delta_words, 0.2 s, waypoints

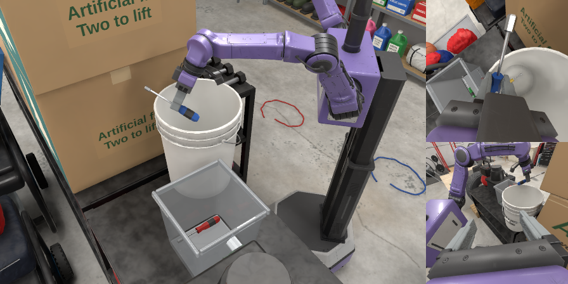R 151 586 1411, -3 41 -91, -100 -8 0, 94. L -112 727 941, -41 90 -15, 14 22 97, 25. Camera 2045, 0 69 73, 100 0 0

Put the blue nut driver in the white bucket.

R near 1 L right 28 down 48 away 41 cw 2 tipright 7 close 25
